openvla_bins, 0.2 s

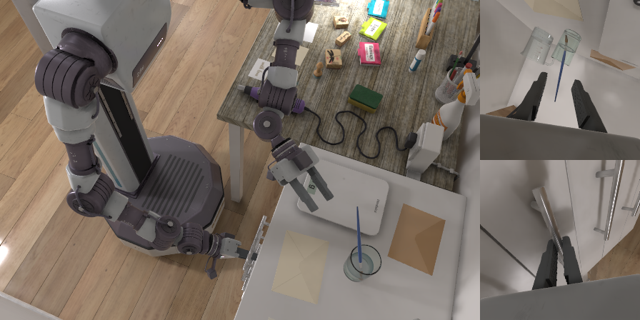R 49 302 1255, 85 34 41, -50 24 83, 11. L 196 105 960, 56 82 -13, 75 -44 49, 45. Camera 1268, 1 -49 -87

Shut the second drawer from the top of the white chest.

130 129 127 128 128 128 0 128 128 128 128 128 128 110
